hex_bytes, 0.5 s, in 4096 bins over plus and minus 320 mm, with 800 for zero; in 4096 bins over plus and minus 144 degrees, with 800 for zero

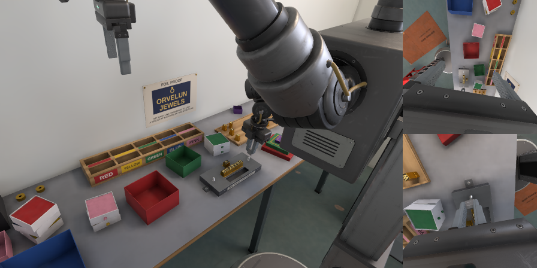R 234 617 827, -6 100 7, 63 9 -78, 17. L -178 177 552, 0 100 0, -49 0 87, 110. Base. Camera 703, 2 55 83, 100 -4 0

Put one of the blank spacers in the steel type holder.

6F38B187A8088007F2FFF8027FF801800800800000800800800
